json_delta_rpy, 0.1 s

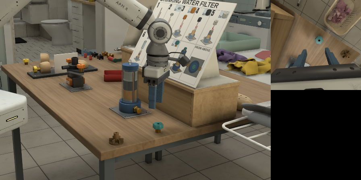R 580 338 96, -2 0 -100, 15 -99 0, 54. Base. Camera 1132 -684 496, -50 81 -30, 85 53 1

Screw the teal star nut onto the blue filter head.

{"arm": {"position": {"x": 3.9, "y": -2.8, "z": -5.4}, "rotation": {"roll": -0.2, "pitch": -0.1, "yaw": -0.2}}}
